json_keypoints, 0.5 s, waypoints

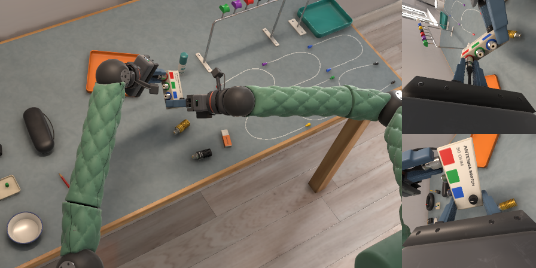R 856 -59 948, 69 46 -56, 7 -82 -57, 55. L 925 -36 1014, 8 -81 -57, -11 57 -82, 17. Camera 75 701 2396, 37 -43 -82, -58 -80 16
{"right": {"points": [773.6, -113.7, 1014.7, 853.7, -28.2, 969.0, 859.3, -89.1, 926.1]}, "left": {"points": [915.1, 62.0, 1083.4, 922.6, -25.2, 999.2, 926.7, -46.3, 1029.6]}}

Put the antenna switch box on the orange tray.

{"right": {"points": [775.1, -114.5, 1015.9, 856.6, -33.5, 968.4, 861.2, -86.1, 930.8]}, "left": {"points": [915.1, 62.1, 1082.3, 934.6, -30.5, 1007.2, 912.1, -40.7, 1019.0]}}
